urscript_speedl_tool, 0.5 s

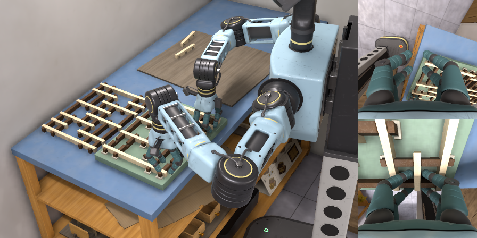R 37 1071 1386, 0 100 0, 56 0 83, 16, tips 18 -16 130, 19 16 130, -19 16 130, -19 -16 130. L -88 967 1080, 0 100 1, -95 -1 31, 20, tips 19 18 131, 19 -18 131, -19 -18 131, -19 18 131. Base. Camera 1911, -3 60 80, 100 6 0

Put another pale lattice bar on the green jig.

speedl(in_tool([0.005, 0.015, -0.053, 0.00, 0.00, 0.11]), a=5) # right
rq_move(211) # right
set_thumb([0.000, -0.003, 0.002]) # right
set_index([0.000, 0.000, 0.000]) # right
set_middle([0.000, 0.000, 0.002]) # right
set_ring([0.000, -0.002, 0.001]) # right
speedl(in_tool([0.000, 0.000, 0.000, 0.00, 0.00, 0.00]), a=5) # left
rq_move(210) # left
set_thumb([0.000, 0.000, 0.000]) # left
set_index([0.000, 0.000, 0.000]) # left
set_middle([0.000, 0.000, 0.000]) # left
set_ring([0.000, 0.000, 0.000]) # left
set_base([0.000, 0.000, 0.000])
